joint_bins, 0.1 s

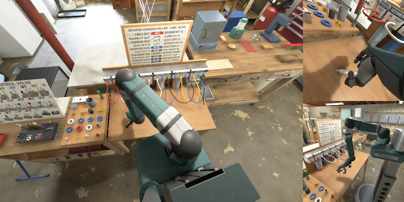R joints -26 71 120 -50 18, 432 210 46, -4 19 -98, 98 20 0, 19, tips 17 23 106, 17 71 107, 6 43 75. Torso joints 843. Base. Head -18 58. Camera 5 152 980, 50 -16 -85, -31 -95 0

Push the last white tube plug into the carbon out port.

128 129 127 129 124 48 128 130 128 128 125 128 128 128 128 128 128 128 128 128 128
